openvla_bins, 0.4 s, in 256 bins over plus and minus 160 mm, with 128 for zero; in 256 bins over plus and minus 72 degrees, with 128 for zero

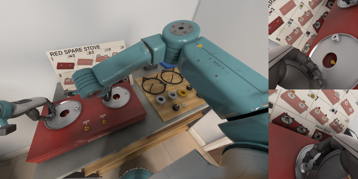R -138 43 465, -4 69 72, 11 -71 69, 1, tips 14 35 123, 31 57 125, 6 45 119. L -373 115 394, -4 69 72, -9 72 -69, 7, tips 21 -35 124, 23 -56 125, 5 -58 125. Base. Head -23 46. Camera 1276, 0 -70 -72

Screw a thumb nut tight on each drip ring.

128 128 128 128 136 135 0 129 128 128 128 127 127 128 128 128 128 128 128 127 135 136 0 128 128 128 129 125 129 128 129 127 128 128 128 128 128
